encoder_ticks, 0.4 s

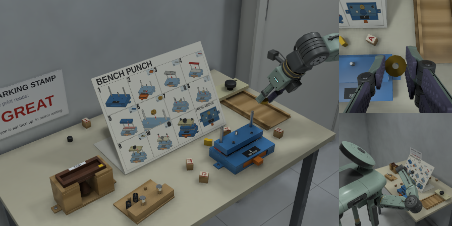R joints 85 105 -60 140 91 -89 -104, 614 -80 972, 52 -15 -84, -28 -96 0, 27. Torso joints 590. Base. Camera 171 992 1657, 50 -66 -55, -80 -60 -1
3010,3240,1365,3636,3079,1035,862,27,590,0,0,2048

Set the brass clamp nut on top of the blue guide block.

2930,3270,1333,3623,3063,1037,926,19,590,0,0,2048
